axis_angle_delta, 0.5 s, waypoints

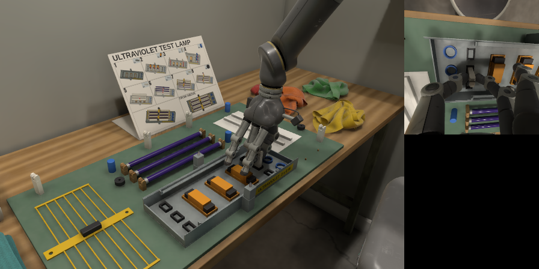R 485 -225 63, 2 11 -99, 17 98 11, 12, tips 0 -19 175, 30 98 176, 0 17 178, -30 95 176. Base. Camera 170 484 565, 51 -70 -50, -81 -59 1

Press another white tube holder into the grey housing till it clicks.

position: 0.0 0.0 0.9; gripper: 1.8; thumb: 0.0 -0.2 0.1; index: 0.0 1.9 -1.3; middle: 0.0 0.3 0.0; ring: 0.0 2.4 -1.4
base: 0.0 0.0 0.0
